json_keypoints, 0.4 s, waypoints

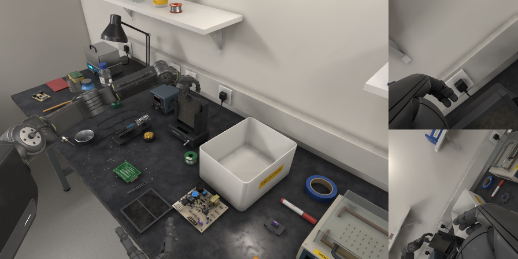R 449 -41 384, -34 93 13, 88 37 -31, 81, tips 13 -10 103, 18 89 104, 3 90 105, -11 90 102, -24 88 86. L 523 709 218, 21 10 -97, -68 -70 -22, 55, tips 13 -6 105, 20 -73 106, 5 -74 105, -8 -34 56, -18 -33 50. Camera 550 -330 858, -2 78 -63, 100 1 -1
{"right": {"points": [490.7, -152.4, 368.1, 405.2, -59.5, 399.6, 493.4, -22.3, 368.7], "thumb": [12.5, -10.3, 103.3], "index": [17.8, 89.0, 104.3], "middle": [3.3, 89.6, 105.3], "ring": [-10.6, 89.9, 102.2], "little": [-23.6, 87.8, 85.8]}, "left": {"points": [497.4, 696.3, 334.3, 497.1, 682.7, 209.3, 548.2, 734.8, 226.0], "thumb": [13.0, -6.3, 104.6], "index": [20.2, -73.4, 105.5], "middle": [5.5, -74.2, 105.3], "ring": [-8.2, -33.9, 55.5], "little": [-17.9, -32.8, 50.1]}}

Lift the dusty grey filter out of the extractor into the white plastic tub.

{"right": {"points": [491.2, -152.6, 367.8, 405.7, -59.8, 399.5, 493.9, -22.5, 368.6]}, "left": {"points": [509.5, 702.9, 334.3, 501.2, 682.1, 211.1, 551.7, 732.3, 220.1], "thumb": [12.2, -8.7, 104.5], "index": [20.2, -72.5, 105.5], "middle": [5.5, -72.6, 105.3], "ring": [-8.2, -34.2, 55.3], "little": [-17.7, -32.9, 50.2]}}
